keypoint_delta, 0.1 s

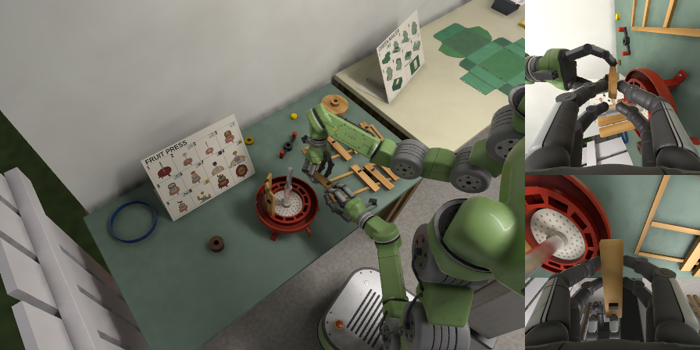R 207 1095 739, 8 96 -25, 83 8 55, 25, tips 18 -21 146, 18 20 146, -18 20 146, -18 -20 146. L 244 1074 653, -55 26 79, 8 96 -26, 10, tips 19 13 147, 18 -13 147, -18 -13 147, -18 13 147. Base. Camera 1220, 0 83 56, 100 0 0

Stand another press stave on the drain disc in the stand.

R500500500513501508488499491t500513495i500481493m500481493r500520493 L499500503499497500500505498t500501500i500501500m500505500r500495500 B500500500
